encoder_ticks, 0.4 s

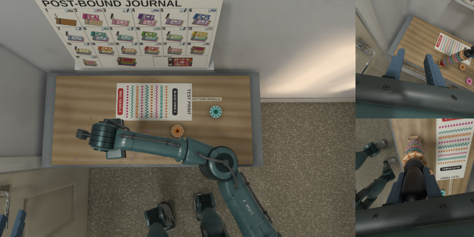R joints 91 -9 -76 56 83 -104 165, 494 90 334, -1 -2 -100, 98 -18 0, 31. L joints 100 96 -55 132 93 -86 -144, 367 372 501, 72 -2 -69, -3 -100 0, 37. Torso joints 452. Base. Camera 409 -64 1185, 12 -4 -99, -28 -96 1
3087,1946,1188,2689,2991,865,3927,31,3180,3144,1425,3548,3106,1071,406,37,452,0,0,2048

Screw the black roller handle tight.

3094,1950,1175,2698,3002,873,3552,43,3181,3141,1428,3546,3107,1067,406,37,450,0,0,2048
